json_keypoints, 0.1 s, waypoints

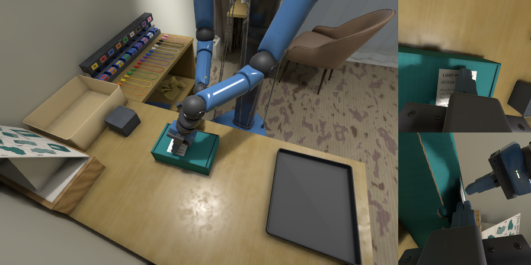R 542 -38 913, 96 24 -12, 11 3 99, 0. L 641 -14 920, 35 -28 -89, 22 -90 37, 0. Base. Camera 873 312 1543, -45 -37 -81, -55 83 -8
{"right": {"points": [426.6, -66.9, 927.0, 541.1, -38.3, 903.1, 543.3, -37.8, 923.3]}, "left": {"points": [598.7, 19.5, 1027.2, 643.5, -23.5, 924.0, 639.1, -5.5, 916.5]}, "base": [0.0, 0.0, 0.000]}

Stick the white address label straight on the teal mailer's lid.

{"right": {"points": [426.3, -65.6, 927.4, 540.3, -37.2, 901.0, 543.0, -36.6, 921.1]}, "left": {"points": [598.4, 19.6, 1013.9, 643.7, -24.1, 911.2, 639.5, -5.8, 903.5]}, "base": [0.4, -0.1, 0.000]}
